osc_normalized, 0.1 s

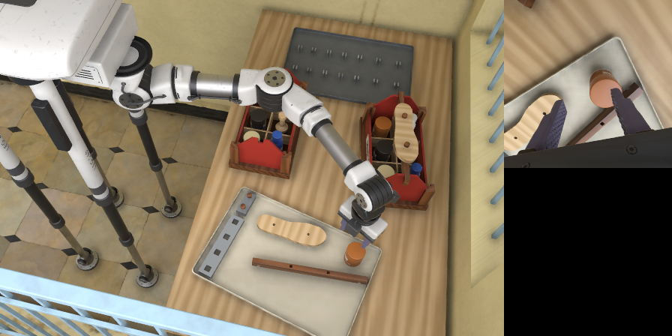R 868 -185 111, -1 0 -100, 84 -54 -1, 59. Base. Camera 725 -746 1279, -12 51 -85, 97 23 0

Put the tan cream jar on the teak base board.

[0.008, -0.018, -0.006, 0.000, 0.000, 0.000, -0.06, 0.000, 0.000, 0.000]
